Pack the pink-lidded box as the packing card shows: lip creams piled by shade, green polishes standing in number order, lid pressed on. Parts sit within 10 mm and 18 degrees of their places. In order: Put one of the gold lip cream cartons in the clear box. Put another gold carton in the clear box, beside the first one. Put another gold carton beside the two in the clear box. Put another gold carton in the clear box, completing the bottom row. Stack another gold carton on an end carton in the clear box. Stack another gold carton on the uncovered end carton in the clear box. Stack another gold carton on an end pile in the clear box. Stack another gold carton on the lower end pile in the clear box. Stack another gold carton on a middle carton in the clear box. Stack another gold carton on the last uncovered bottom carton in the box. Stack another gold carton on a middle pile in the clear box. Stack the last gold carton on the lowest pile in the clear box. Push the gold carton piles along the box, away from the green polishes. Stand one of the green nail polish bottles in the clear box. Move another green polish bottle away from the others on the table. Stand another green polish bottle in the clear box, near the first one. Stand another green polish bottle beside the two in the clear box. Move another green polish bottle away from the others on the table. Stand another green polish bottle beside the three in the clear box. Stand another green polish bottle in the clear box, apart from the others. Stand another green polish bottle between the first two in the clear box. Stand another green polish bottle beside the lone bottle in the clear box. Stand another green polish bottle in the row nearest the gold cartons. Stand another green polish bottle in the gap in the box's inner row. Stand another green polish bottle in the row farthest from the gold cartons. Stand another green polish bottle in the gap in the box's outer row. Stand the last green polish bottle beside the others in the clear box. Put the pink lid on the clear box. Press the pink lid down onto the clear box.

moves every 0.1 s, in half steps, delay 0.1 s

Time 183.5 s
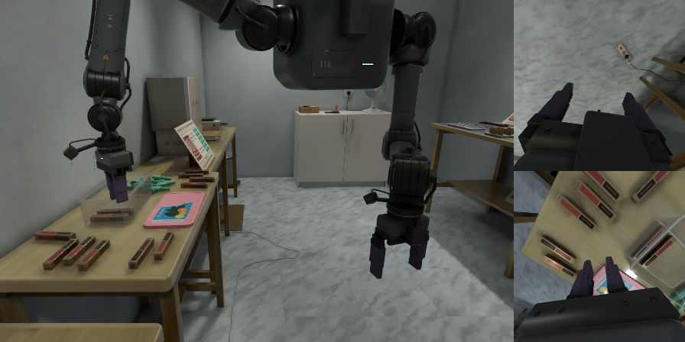C517 R407572426500600500420500560025e426428431 L573599388500600500404500472094e608547472

R565552428500436500500
R561550435500440500500
R548538447500452500500
R534528461500466500500
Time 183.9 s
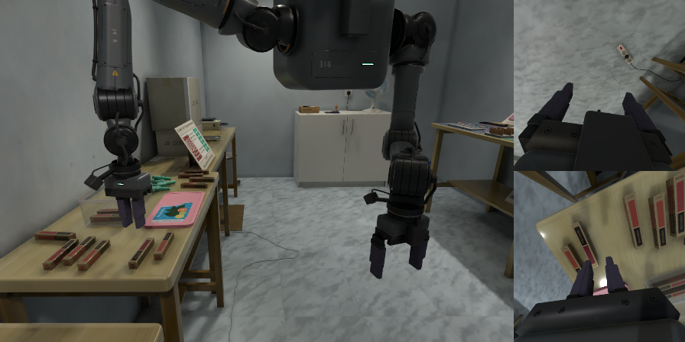C517 R422583412500600500401500517025e424438426 L574599388500600500404500472094e608547472

R519516477498480499500
R511508489498490499500
hold
hold
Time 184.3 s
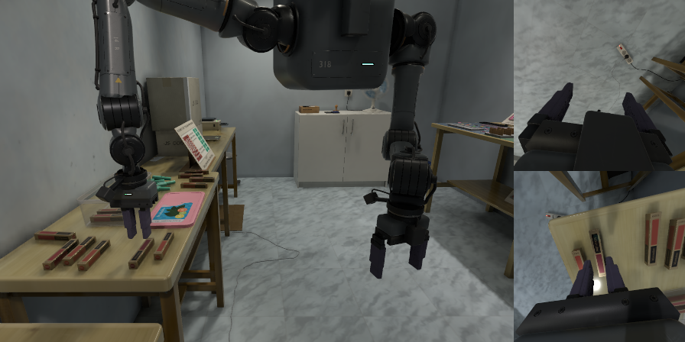C517 R425587407500600500400500503025e423443426 L573599388500600500404500472094e608547472

R500500500
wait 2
R501516498500500500508
R501532498
R502542501
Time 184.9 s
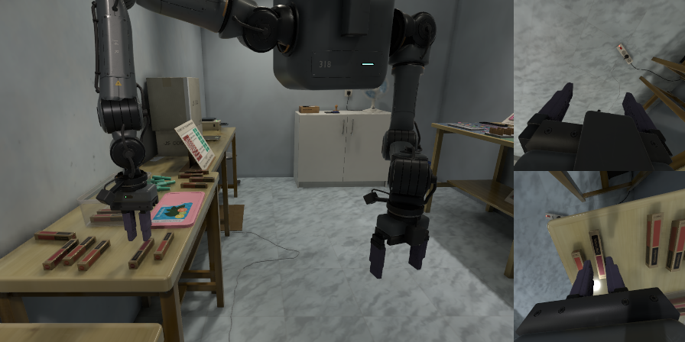C517 R425589407500600500400500503025e422445426 L573599388500600500404500472094e608547472

R502542501502502501500
R500532500
R500520500
R500510500
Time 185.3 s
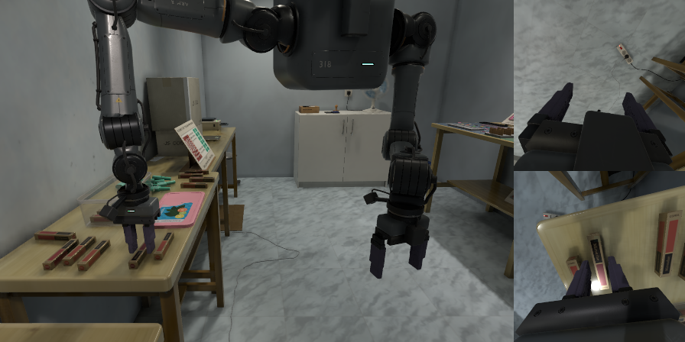C517 R426597407500600500400500504033e420454427 L574599388500600500404500472094e608547472

hold
hold
R500500500498500499493
R500500500
hold
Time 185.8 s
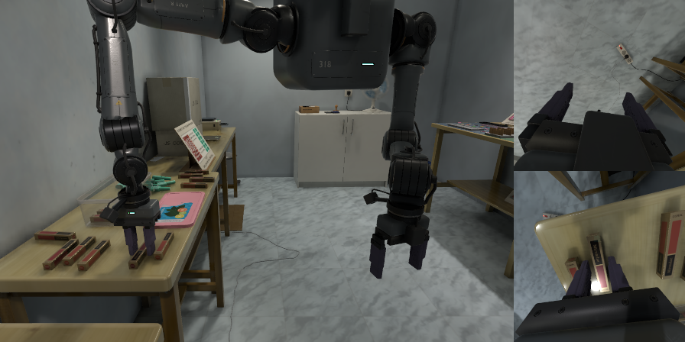C517 R426598407500600500400500504033e420455427 L573599388500600500404500472094e608547472

hold
R500500500500500500493
hold
R500500500500500500493
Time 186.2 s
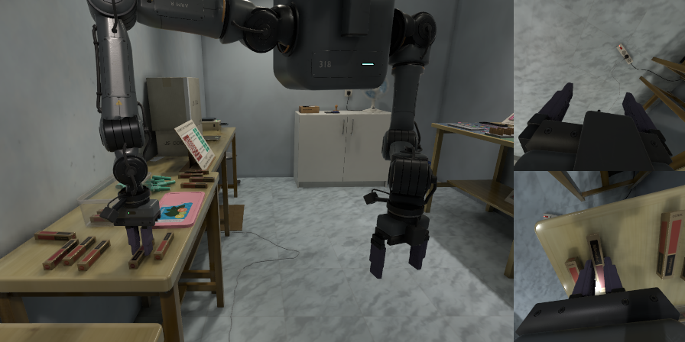C517 R426598407500600500400500504019e420455427 L573599388500600500404500472094e608547472

hold
R500496500
R500480500
R498460499
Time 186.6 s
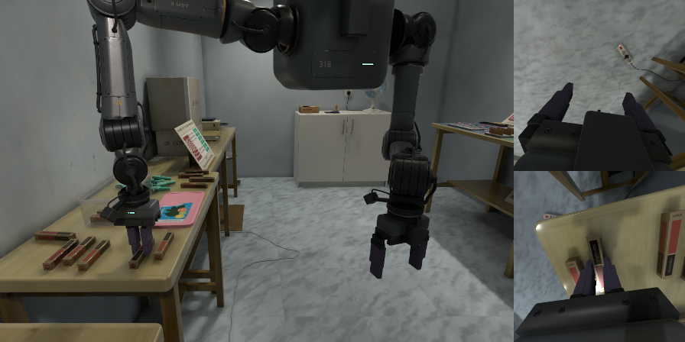C517 R426597407500600500400500504018e420455427 L573599388500600500404500472094e608547472

R495434502500496500500
R491416512500490500500
R475418538503474499500
R459432564503456499500
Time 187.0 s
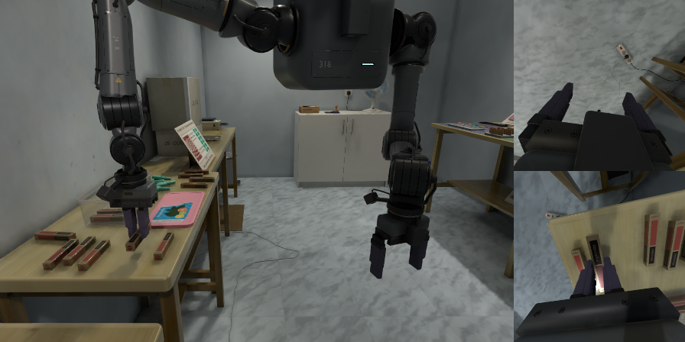C517 R425584408499600499400499500018e424440425 L573599388500600500404500472094e608547472

R448446583500444500500
R443458590500438500500
R440474593501434498500
R439488595501432498500
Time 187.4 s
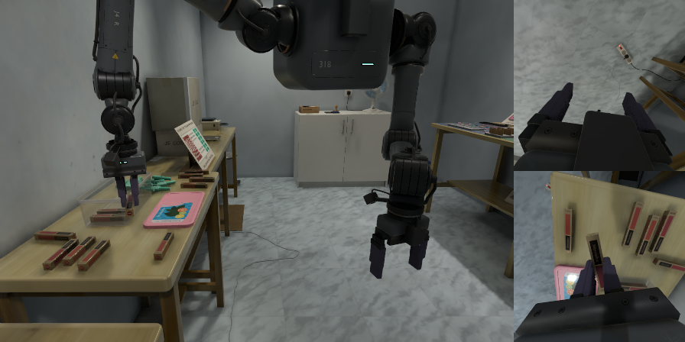C517 R414571425499600500408499461018e430427424 L573599388500600500404500472094e608547472

R438496598500432500500
R438500598500432500500
R438502596500432500500
R438502596500432500500
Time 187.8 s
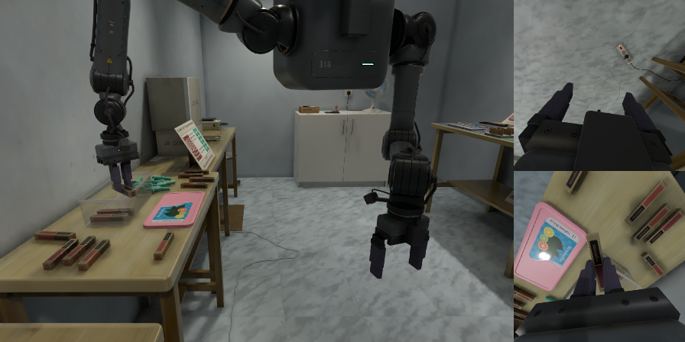C517 R400569446500600500440500420018e427432425 L573599388500600500404500472094e608547472

R440502593500434500500
R444502586499440502500
R457500569499452502500
R468500550500464500500
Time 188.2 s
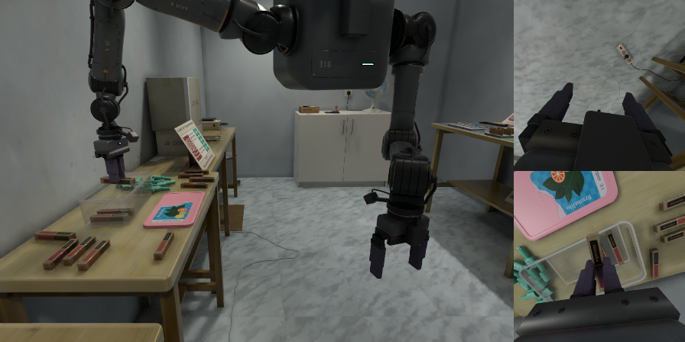C517 R387570466500600500485500401018e421445428 L573599388500600500404500472094e608547472

R481502529500478500500
R490502515500490500500
R496500505
hold
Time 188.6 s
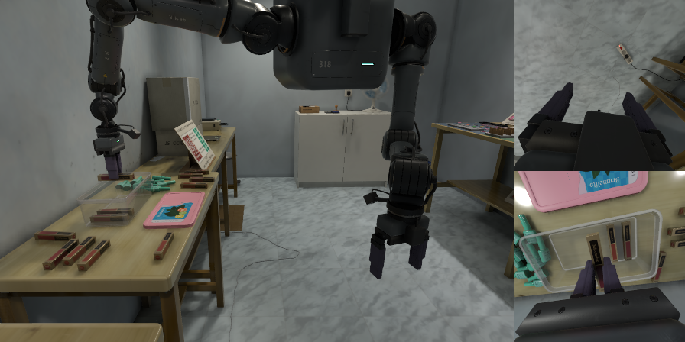C517 R382570474500600500504500400018e419451431 L573599388500600500404500472094e608547472

hold
R500500500
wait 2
R500514500
R500532500
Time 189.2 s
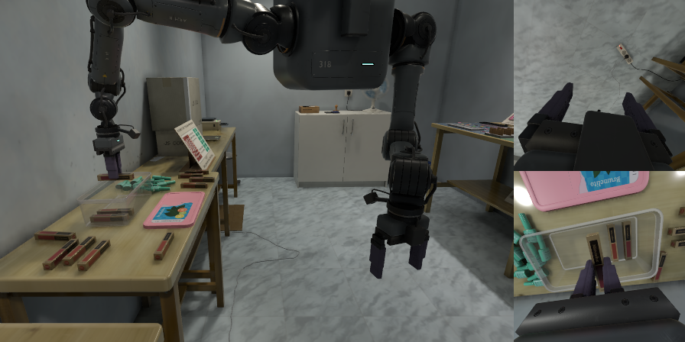C517 R382570474500600500504500400018e419451431 L573599388500600500404500472094e608547472

R502556501
R500574500
R500578500
R500574500
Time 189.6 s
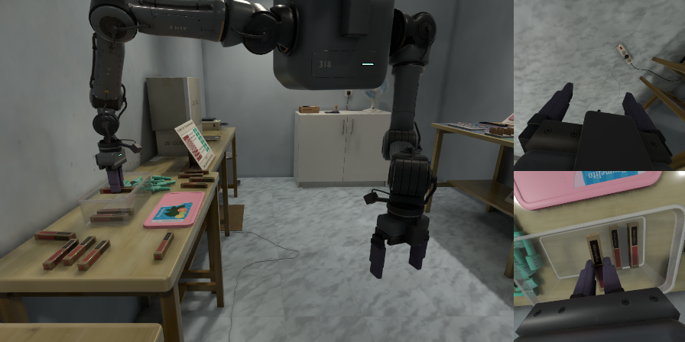C517 R382584474501600500504500400018e417459434 L574599388500600500404500472094e608547472

R500558500
R500542500
R498526499
R500514500
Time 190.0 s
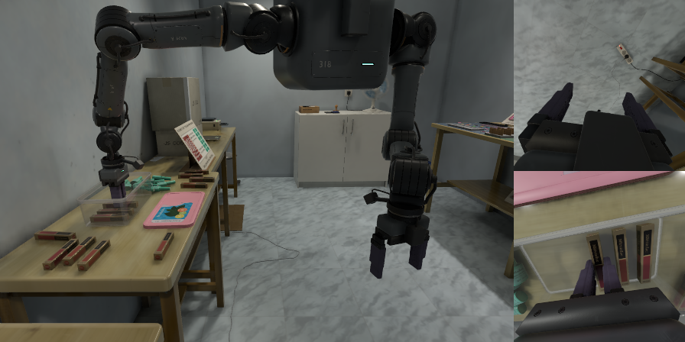C517 R382596474500600500504500400018e416469438 L574599388500600500404500472094e608547472

hold
R500502500
hold
hold
R500500500500498500515
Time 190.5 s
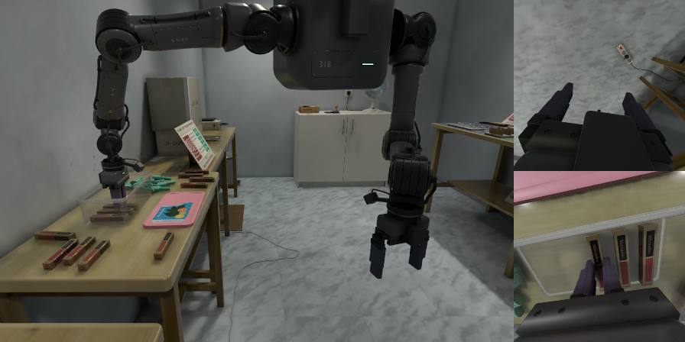C517 R382597474500600500504500400018e416471438 L573599388500600500404500472094e608547472

R500500500500498500507
hold
hold
hold
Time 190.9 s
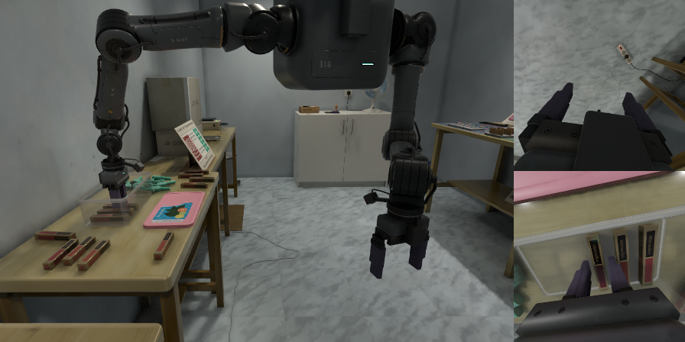C517 R382597474500600500505500400033e416471438 L573599388500600500404500472094e608547472

hold
R500496500
R500478500
R500456500
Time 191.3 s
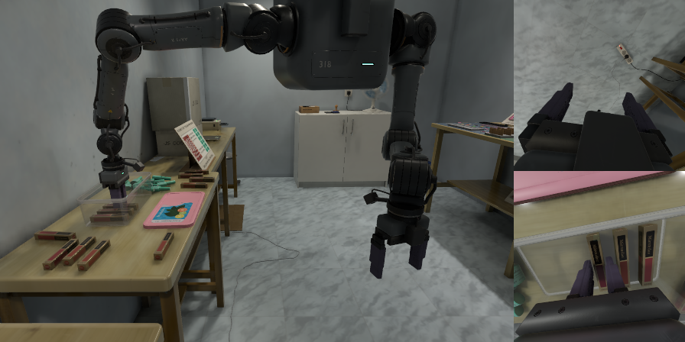C517 R382596474500600500505500400025e416470438 L574599388500600500404500472094e608547472

R498428499
R501406498500502500500
R501394492500506500500
R503396480500514500500e521412474
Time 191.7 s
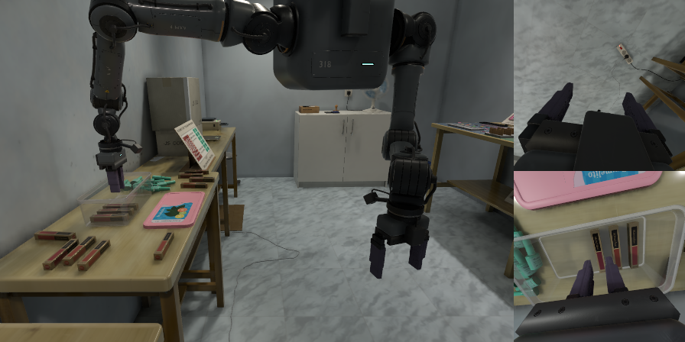C517 R382578474499600500504500400025e417459434 L573599388500600500404500472094e608547472

R514434441500540500500e525416473
R523478404499566497500e528424476
R526502384501578498500e526440482
R525510381500580500500
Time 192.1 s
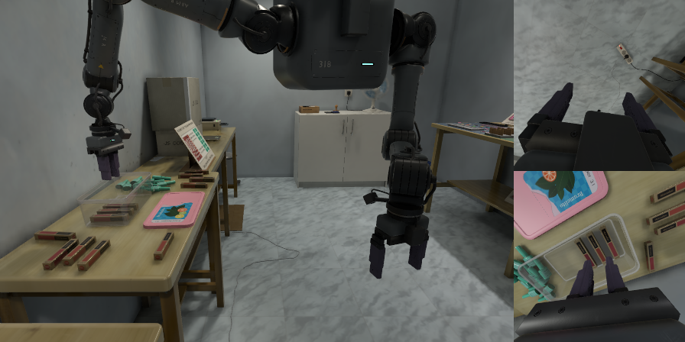C517 R385567459500600500468500405025e423441428 L573599388500600500404500472094e608547472

R525512383500582500500
R526514384500580500500
R526526386500578500500
R524542391500574500500
